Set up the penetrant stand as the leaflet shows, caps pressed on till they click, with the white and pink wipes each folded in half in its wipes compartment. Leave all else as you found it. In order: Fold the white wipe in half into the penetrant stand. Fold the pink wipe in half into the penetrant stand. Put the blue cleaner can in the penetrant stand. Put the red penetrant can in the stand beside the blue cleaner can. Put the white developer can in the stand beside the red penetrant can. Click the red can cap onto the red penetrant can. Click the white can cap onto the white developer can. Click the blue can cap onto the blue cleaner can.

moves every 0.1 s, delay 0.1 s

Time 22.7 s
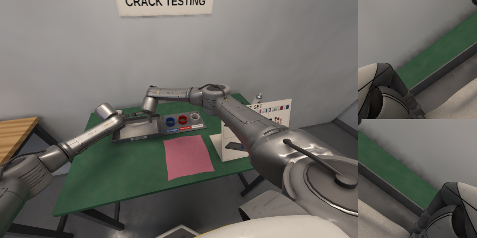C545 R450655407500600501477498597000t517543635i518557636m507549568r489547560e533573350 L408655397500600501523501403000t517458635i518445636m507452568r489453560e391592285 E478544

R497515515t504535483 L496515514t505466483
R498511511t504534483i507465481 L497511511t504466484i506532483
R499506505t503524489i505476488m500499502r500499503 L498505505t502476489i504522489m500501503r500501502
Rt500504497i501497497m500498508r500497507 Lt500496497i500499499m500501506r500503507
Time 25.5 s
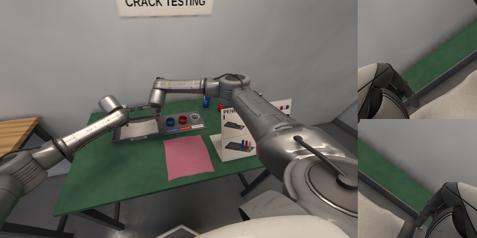C544 R464640399499600500477500597026t514521634i516580635m507547580r489543572e552563354 L421640388500600500523500403027t514479634i517419635m507453580r489457571e386589284 E478544

R547492458497500498500 L546492460497500499500e503505499
R548496460497500499500 L548496460497501499500e509509502
R549502462496501499500 L549501463497501499500e514512504
R550506464 L550505466497501499500e519513506
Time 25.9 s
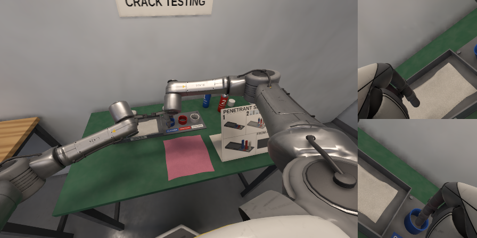C544 R483636382500600498477502597028t514520634i516581635m507547580r489543572e573558351 L441636371501600497522497403028t513480634i517419635m507453580r489457571e386592282 E478544

R549510468497501498500 L549510469497501500500
R549514470497501498500 L549514471497502500500
R548518472497501499500 L548518474497502499500
R547521473497502499500 L547520476
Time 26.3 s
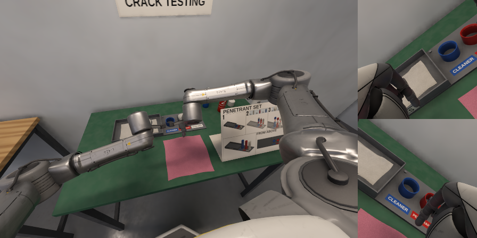C544 R504640368501600494479506598028t514520634i516581635m507547580r489543572e591556344 L462640358501600494521494402028t513480634i517419635m507453580r489457571e394599284 E478544

R546521475 L545521477498501500500e530515505
R542519478498501499500 L541519479498502500500e528512505
R533515482498501499500 L532514484498502499500e523510503
R522510487498501499500 L522509489498501499500e517507502
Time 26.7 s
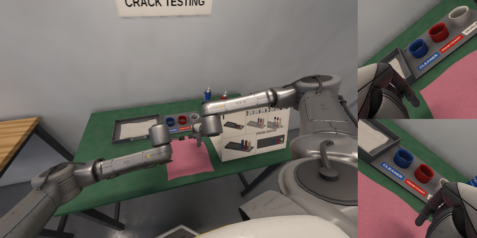C544 R524649358501600492481509598028t514520634i516581635m507547580r489543572e606556335 L481649349501600491519491402028t513480634i517419635m507453580r489457571e407606286 E478544

R510504493 L510505494
L502501497
hold
hold
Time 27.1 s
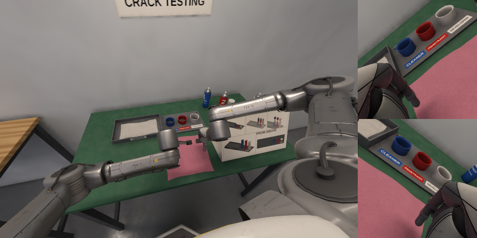C544 R530652355502599490482510598028t514520634i516581635m507547580r489543572e610555332 L487652346502599489518489402028t513480634i517419635m507453580r489457571e411608286 E478544

hold
hold
R499499499 L499499499
R498499500 L499499500
hold
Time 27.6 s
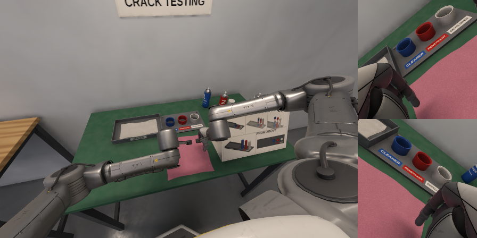C544 R530652355502599490482511598028t514520634i516581635m507547580r489543572e610555332 L487652346502599489518489402028t513480634i517419635m507453580r489457571e411608286 E478544

hold
hold
R501510499 L500510500
R501520500 L500520501
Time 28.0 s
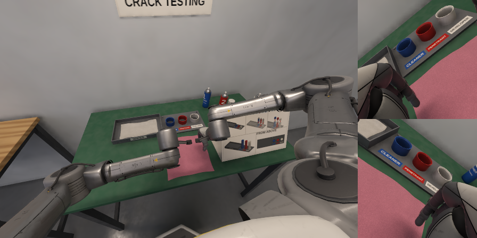C544 R530652355502599490482511598028t514520634i516581635m507547580r489543572e610556332 L487652346502599489518489402028t513480634i517419635m507453580r489457571e411608286 E478544

R501524501 L500525501
R501523501 L499525500
R500520500 L499520500
R500514498 L499514499e502503498
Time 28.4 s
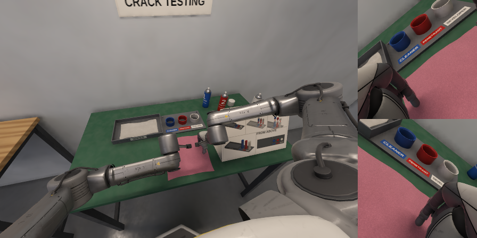C544 R530662356502599489482511598028t514520634i516581635m507547580r489543572e608562333 L487662347502599489518489402028t513480634i517419635m507453580r489457571e413611284 E478544

R500507498 L499507498e501500500
hold
hold
L499501499
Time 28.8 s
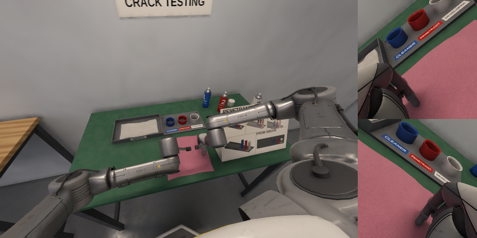C544 R530666356502599490482510598028t514520634i516581635m507547580r489543572e608565333 L487666348502599490518490402028t513480634i516418635m507453580r489457571e413612283 E478544

hold
L500501498
R500501497499500500500i500501501 L500501496i499499500
R501501493 L500501493
R502501489 L501501490
